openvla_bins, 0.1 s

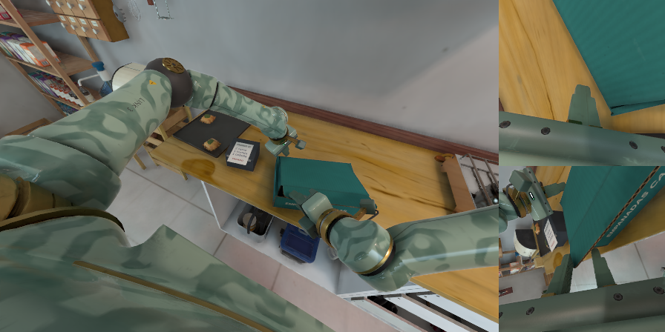R 129 92 444, -25 -18 95, 56 78 29, 29. L 149 -55 679, 37 38 85, -73 69 1, 0. Base. Head 28 50. Camera 553, 0 -64 -77

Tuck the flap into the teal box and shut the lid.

129 128 127 129 120 116 69 128 129 128 128 128 128 0 128 128 128 128 128
